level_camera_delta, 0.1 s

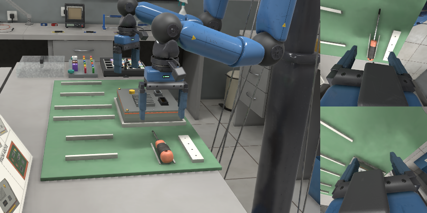R -108 369 1449, 0 100 0, 55 0 84, 94. L 23 369 975, 0 100 0, 98 0 20, 94. Base. Camera 1342, 2 34 94, 100 -5 0

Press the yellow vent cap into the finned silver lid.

done
